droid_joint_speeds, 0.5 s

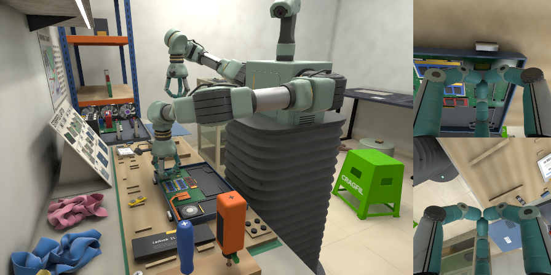R joints 129 62 -104 127 -103 118 -96, 349 -290 275, 0 0 -100, 50 -86 0, 5, tips 0 -10 133, 9 5 133, -9 6 133. L joints 89 4 -104 85 -116 90 -3, 481 -53 34, 0 0 -100, 54 -84 0, 5, tips 0 12 132, 8 -5 132, -8 -5 131. Torso joints 331. Base. Camera 657 737 467, -37 -87 -33, -92 40 0

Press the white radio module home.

[0.00, 0.00, 0.00, 0.00, 0.00, 0.00, 0.00, 0.96, 0.000, 0.000, 0.000, 0.000, 0.000, 0.000, 0.000, 0.000, 0.000, -0.02, 0.00, -0.01, -0.01, -0.01, -0.01, 0.00, 0.96, 0.000, 0.003, 0.007, 0.011, -0.005, 0.009, -0.010, -0.005, 0.009, 0.000, 0.000, 0.000, 0.000]
